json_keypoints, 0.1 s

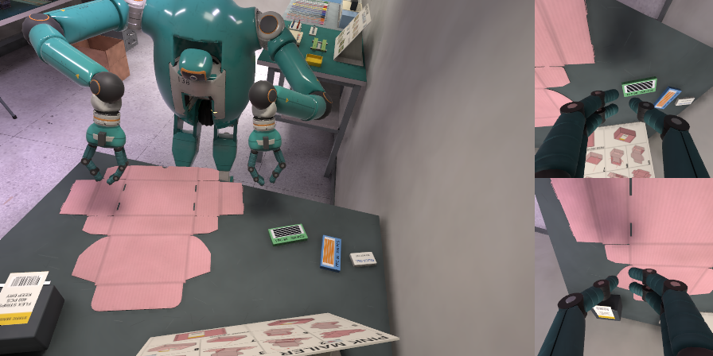R 585 -154 948, 36 -9 -93, -13 98 -15, 13, tips 0 -16 145, 12 14 147, -12 14 147. L 524 275 952, 33 17 -93, -13 98 13, 14, tips 0 16 146, 12 -15 147, -12 -15 147. Base. Camera 1170 229 1558, -73 5 -68, -4 99 12
{"right": {"points": [542.7, -142.9, 1059.6, 587.5, -170.3, 950.5, 583.2, -137.6, 945.6], "thumb": [0.0, -16.0, 145.4], "index": [11.5, 14.4, 146.5], "middle": [-11.5, 14.4, 146.5]}, "left": {"points": [483.9, 254.8, 1063.1, 521.4, 292.0, 954.0, 526.0, 258.8, 949.5], "thumb": [0.0, 15.9, 145.6], "index": [11.5, -15.0, 146.8], "middle": [-11.5, -15.0, 146.8]}, "base": [0.0, 0.0, 0.000]}

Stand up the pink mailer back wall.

{"right": {"points": [542.9, -143.0, 1059.5, 587.7, -170.5, 950.3, 583.3, -137.7, 945.4], "thumb": [0.0, -16.0, 145.5], "index": [11.5, 14.7, 146.6], "middle": [-11.5, 14.7, 146.6]}, "left": {"points": [484.1, 254.8, 1063.0, 521.6, 292.0, 953.9, 526.1, 258.5, 949.3], "thumb": [0.0, 16.1, 145.6], "index": [11.5, -14.6, 147.0], "middle": [-11.5, -14.6, 147.0]}, "base": [2.6, -9.1, 0.001]}
